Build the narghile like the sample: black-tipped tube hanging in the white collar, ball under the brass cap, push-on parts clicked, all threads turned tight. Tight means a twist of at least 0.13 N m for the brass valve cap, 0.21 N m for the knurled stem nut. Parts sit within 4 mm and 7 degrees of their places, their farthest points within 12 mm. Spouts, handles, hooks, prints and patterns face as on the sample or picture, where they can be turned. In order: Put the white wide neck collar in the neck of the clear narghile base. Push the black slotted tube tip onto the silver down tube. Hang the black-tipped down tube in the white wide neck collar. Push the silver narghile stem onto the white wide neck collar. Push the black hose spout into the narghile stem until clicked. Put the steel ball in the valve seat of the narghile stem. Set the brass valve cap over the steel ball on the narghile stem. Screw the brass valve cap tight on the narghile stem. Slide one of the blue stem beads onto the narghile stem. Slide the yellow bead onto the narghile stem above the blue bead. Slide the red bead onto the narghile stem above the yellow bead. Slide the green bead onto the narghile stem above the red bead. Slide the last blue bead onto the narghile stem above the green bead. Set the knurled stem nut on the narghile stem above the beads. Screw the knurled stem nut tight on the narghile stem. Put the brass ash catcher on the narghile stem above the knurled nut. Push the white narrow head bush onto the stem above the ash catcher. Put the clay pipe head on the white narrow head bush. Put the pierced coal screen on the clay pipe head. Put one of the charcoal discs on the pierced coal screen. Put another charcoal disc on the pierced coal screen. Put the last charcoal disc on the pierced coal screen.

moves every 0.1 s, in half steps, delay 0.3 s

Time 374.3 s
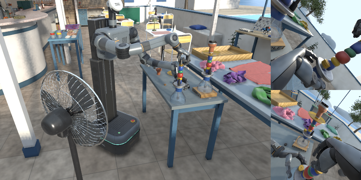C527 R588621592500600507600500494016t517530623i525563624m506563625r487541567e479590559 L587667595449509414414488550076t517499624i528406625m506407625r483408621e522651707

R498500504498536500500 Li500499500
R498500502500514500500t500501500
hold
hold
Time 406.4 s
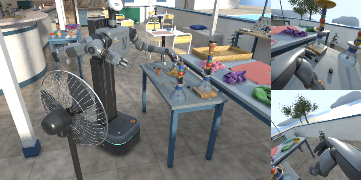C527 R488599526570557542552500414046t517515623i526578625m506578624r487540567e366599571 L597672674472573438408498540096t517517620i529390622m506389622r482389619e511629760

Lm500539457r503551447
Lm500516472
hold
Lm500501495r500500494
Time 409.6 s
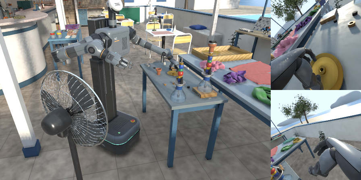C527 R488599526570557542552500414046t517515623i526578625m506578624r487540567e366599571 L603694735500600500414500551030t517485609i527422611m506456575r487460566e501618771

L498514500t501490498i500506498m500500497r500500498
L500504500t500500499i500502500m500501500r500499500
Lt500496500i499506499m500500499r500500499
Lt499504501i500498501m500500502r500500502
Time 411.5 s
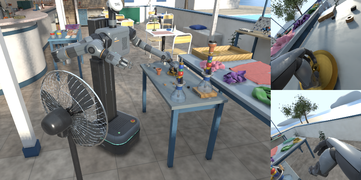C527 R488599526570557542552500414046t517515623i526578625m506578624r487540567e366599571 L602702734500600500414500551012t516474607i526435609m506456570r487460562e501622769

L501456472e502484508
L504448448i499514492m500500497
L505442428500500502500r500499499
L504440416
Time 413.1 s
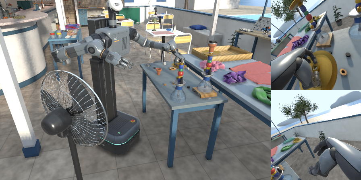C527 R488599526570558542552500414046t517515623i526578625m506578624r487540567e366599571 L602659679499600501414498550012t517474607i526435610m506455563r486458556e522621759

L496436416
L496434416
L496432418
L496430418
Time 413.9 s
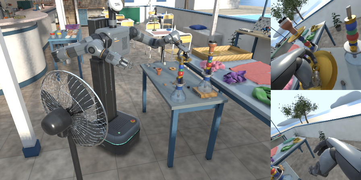C527 R488599526570558542552500414046t517515623i526578625m506578624r487540567e366599571 L601631642499600501414498551012t517474607i526435610m506455563r486458556e548618732

L497436434
L495446444
L494466460498500498500
L493484474
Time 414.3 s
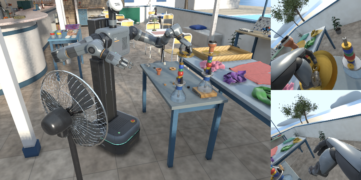C527 R488599526570558542552500414046t517515623i526578625m506578624r487540567e366599571 L600615625499600501414499551012t517474607i526435610m506455563r486458556e557611714

L495494486
hold
hold
hold
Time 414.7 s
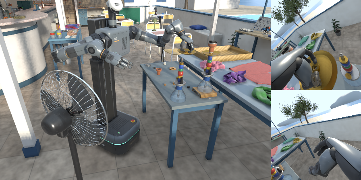C527 R488599526570558542552500414046t517515623i526578625m506578624r487540567e366599571 L598608615500600500414500551012t517474607i526435610m506455563r486458556e559607704

hold
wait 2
L491500486
L481502471500500498500
L470502451500500494500
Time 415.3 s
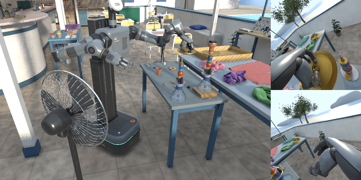C527 R488599526570557542552500414046t517515623i526578625m506578624r487540567e366599571 L598607615500600500414500551012t517474607i526435610m506455563r486458556e559607704

L461502436498500492500
L461504436498500494500
L467504445500500496500
L476510461500500498500
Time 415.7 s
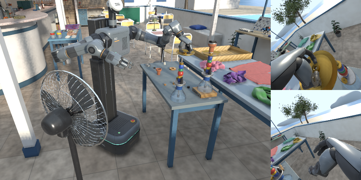C527 R489599526570558542552500414046t517515623i526578625m506578624r487540567e366599571 L594608607503600499414503551012t517474607i526435610m506455563r486458556e559607699

L483514475
L491520488e498506500
L498528496e498508508
L500536500t503488496i499515491
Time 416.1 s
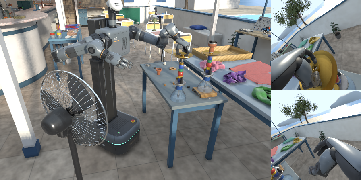C527 R488599525570557542552500414046t517515623i526578625m506578624r487540567e366599571 L587610596505600499414505551012t517474607i526435610m506455563r486458556e558607690

L500542502
L500538500
L500526500t501491497i499511494
Lt500497499i500504498
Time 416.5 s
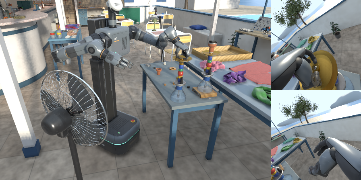C527 R488599526570557542552500414046t517515623i526578625m506578624r487540567e366599571 L586617595506600499414505550012t518474608i526435610m506455563r486458556e558609690

Lt499500500i500499500
Lt500502500i500499500
Lt500503500i500498500
Lt500503500i500498500
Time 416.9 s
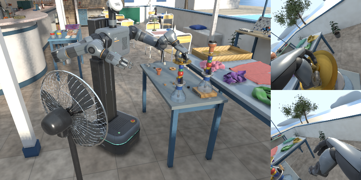C527 R488599526570557542552500414046t517515623i526578625m506578624r487540567e366599571 L586621595506600499414505550013t518474608i526435610m506455563r486458556e557612692

Lt500506500i501493499m500500502r500501502
Lt500508501m500503505r500501505
L500502500t500508500m500501510r500501505
Lm500500507r500501505
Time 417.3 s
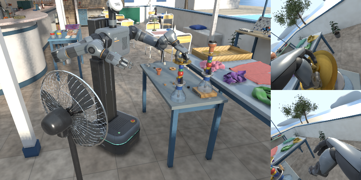C527 R488599526570557542552500414046t517515623i526578625m506578624r487540567e366599571 L586621595505600499414505550017t518477608i526432610m506455563r486458556e557612692

L500502500m500500507r500501505
Lm500499507r500501505
Lt499501500m500499507
Lt499500500m500499504
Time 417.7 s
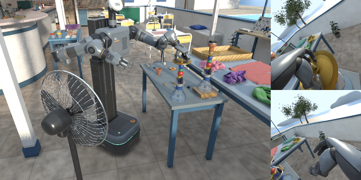C527 R488599526570557542552500414046t517515623i526578625m506578624r487540567e366599571 L586621595505600499414505550026t518484608i526426609m506456571r487459562e557612692

L500500500m500500499
L500486500t500499500m500500497
L498466504
L497448524500502500500t500497500
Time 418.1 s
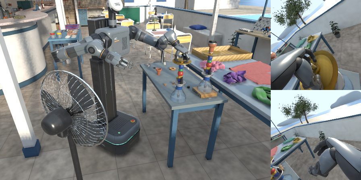C527 R488599526570557542552500414046t517515623i526578625m506578624r487540567e366599571 L586621595505600499414505551027t517484608i526426609m506456578r487460566e557612692

L498442550500506500500
L500462580500508500500t500498500
L501490600500510500500
L503512610500512500500e489520609
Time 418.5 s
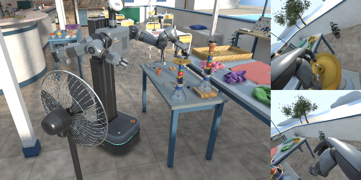C527 R488599525570557542552500414046t517515623i526578625m506578624r487540567e366599571 L586613598505600499415505552025t517483608i526426609m506456575r487460566e558610692

L503526608500512500500e479518613
L501534606502512500500
L501540602502512500500
R500500500 L503546600500510500500
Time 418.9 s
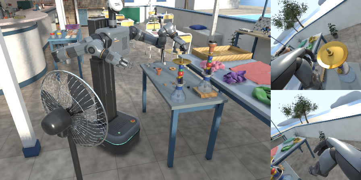C527 R488599526570557542552500414046t517515623i526578625m506578624r487540567e366599571 L587612620506600498419506558024t517481608i526426609m506456575r487460567e557612710

L504552598500510502500
L504556596502512502500
L504558594502512500500
L504560592502510500500
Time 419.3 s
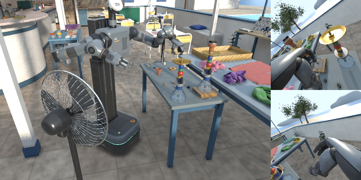C527 R488599526570557542552500414046t517515623i526578625m506578624r487540567e366599571 L587621642506600497424506565024t517481608i526426609m506456575r487460567e547617735

L504562590502510500500
L506566590500510500500
L506568588500510500500
L508570586502510502500
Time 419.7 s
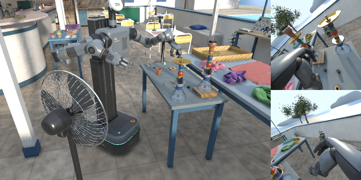C527 R488599526570557542552500414046t517515623i526578625m506578624r487540567e366599571 L588634663505600497430506571024t517481608i526426609m506456575r487460567e530621754

L508570584502510502500
L507564576502510500500
L505554564500508500500
L504540546500506500500
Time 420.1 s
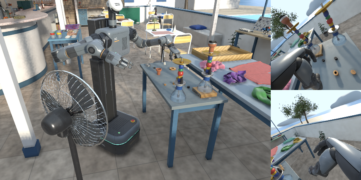C527 R488599526570557542552500414046t517515623i526578625m506578624r487540567e366599571 L590649682505600497436506577024t517481608i526426609m506456575r487460567e513624763

L503526530502504500500
L503512514
hold
hold
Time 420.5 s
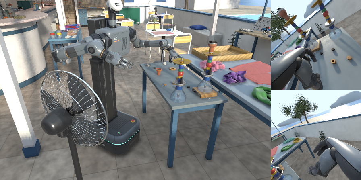C527 R488599526570557542552500414046t517515623i526578625m506578624r487540567e366599571 L591660694505600496441506580024t517481608i526426609m506456575r487460567e503625766

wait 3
Lt500501503i500497505m500500503
Lt500508511i501488513m500496520
Lt500520515i502476515m500478540
Lt500528511i502474509m500453545
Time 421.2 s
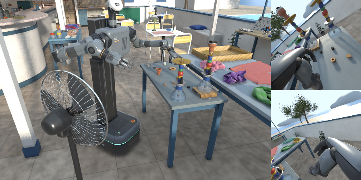C527 R488599526570557542552500414046t517515623i526578625m506578624r487540567e366599571 L591661695505600497441505581024t517481608i526426609m506456575r487460567e502625767

Li501484503m500448530
Lm500460511
Lt500506499i500496499m500476500
hold
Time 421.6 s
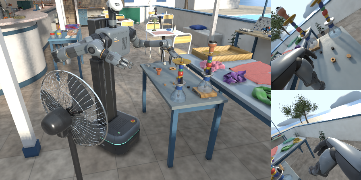C527 R488599526570557542552500414046t517515623i526578625m506578624r487540567e366599571 L591661695505600497441505581074t517504623i529399624m506427621r487460567e502625767

hold
L501500518500496500500t500498501i499506501m500503500
L504502540498492500500t500493501i499512501m500510500
L505506566498486502500t500489502i498516501m500513500
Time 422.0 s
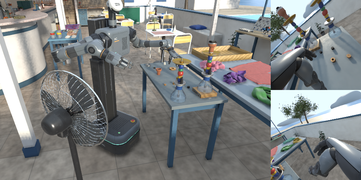C527 R488599526570557542552500414046t517515623i526578625m506578624r487540567e366599571 L591661695505600497441505581096t517513622i529394623m506394624r487460567e502625767

L508510588498482502500t500486501i499513500m500512500
L509516602498478502500i499512500m500512500
L507518606498476504500i499512500m500512500
L505522608498476504500t500496498i499505500m500512500
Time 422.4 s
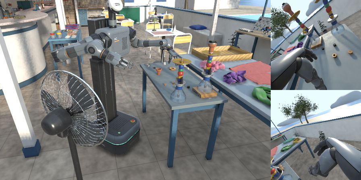C527 R488599526570557542552500414046t517515623i526578625m506578624r487540567e366599571 L592662706504600496435506576083t517506623i528408625m506404624r487460567e498624768

L505524608498476502500t500491499i500505500m500505500
L503526608500476502500t500488500i500503500m500505500
L501526606500476502500t500497500m500502500
L499526606498476502500t500491500i499507499m500507499r500500498
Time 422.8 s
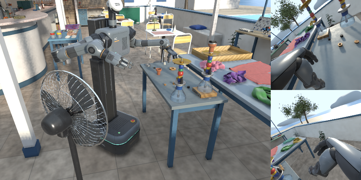C527 R488599526570557542552500414046t517515623i526578625m506578624r487540567e366599571 L594666729502600494422505563060t517495623i527419625m506418624r487460567e489624769

L497526606498476502500t500497500i500501500m500502500r500500501
L495526606500476504500t500492500i500503500m500503500r500500499
L495526606500476504500t500500501i500497500m500498500r500500501
L493524606498478502500t500501500i500498500m500499500
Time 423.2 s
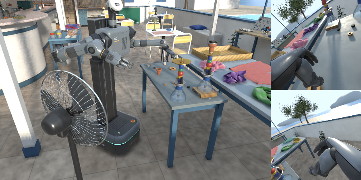C527 R488599526570557542552500414046t517515623i526578625m506578624r487540567e366599571 L594672753502600493412505548046t517486623i526425624m506423624r487460566e484625769

L491522607498478502500t500502500
L489520607500476502500
L487518607500476502500
L485516607498476502500
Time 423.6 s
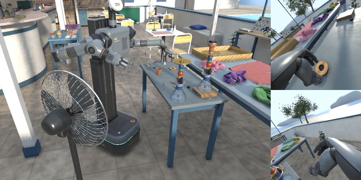C527 R488599526570557542552500414046t517515623i526578625m506578624r487540567e366599571 L592678776500600492405503531045t517484624i526423624m506423624r487460566e483625769

L485512605498476502500
L484510593500478502500
L485506577500482502500
L486508553500488502500
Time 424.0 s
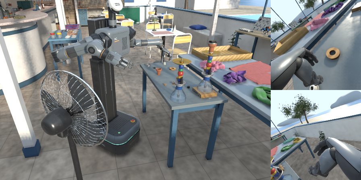C527 R488599526570557542552500414046t517515623i526578625m506578624r487540567e366599571 L589682800500599490401502514045t517484624i526423624m506423624r487460567e487624770

L491510530502492502500
L497508512
hold
L500500500500500500500
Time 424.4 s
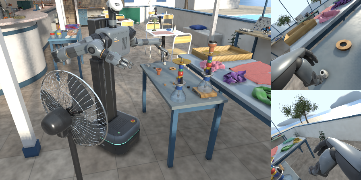C527 R488599526570557542552500414046t517515623i526578625m506578624r487540567e366599571 L586684814500599489400500502045t517484624i526423624m506423624r487460567e492622770

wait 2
L500510494t500497500i500502500m500502500
L500522490t500495500i500505500m500504500
L499530486t500496500i500501500m500501500
L499532488t501485497i499507499m500506498r500500498
